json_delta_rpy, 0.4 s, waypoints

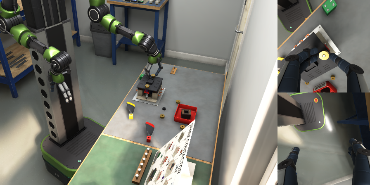R 175 -201 888, 4 -1 -100, 100 -5 4, 126, tips 0 -75 146, 12 74 147, -12 74 147. L 432 319 862, -2 -6 -100, 44 90 -6, 30, tips 0 24 145, 12 -23 146, -12 -23 146. Base. Camera 1188 -874 1732, -48 66 -58, 80 60 2

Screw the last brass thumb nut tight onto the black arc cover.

{"right": {"position": {"x": 0.1, "y": 0.2, "z": 0.1}, "rotation": {"roll": 0.3, "pitch": 0.1, "yaw": 0.0}, "index": {"index_x": 0.0, "index_y": -0.1, "index_z": 0.0}, "middle": {"middle_x": 0.0, "middle_y": -0.1, "middle_z": 0.0}}, "left": {"position": {"x": -1.2, "y": 1.6, "z": 0.0}, "rotation": {"roll": 0.6, "pitch": 0.0, "yaw": 63.4}, "grip": 0.25, "thumb": {"thumb_x": 0.0, "thumb_y": 0.5, "thumb_z": 0.0}, "index": {"index_x": 0.0, "index_y": -0.5, "index_z": 0.0}, "middle": {"middle_x": 0.0, "middle_y": 0.5, "middle_z": -0.1}}, "base": {"forward": 0.0, "left": 0.5, "turn_left": 0.0}}
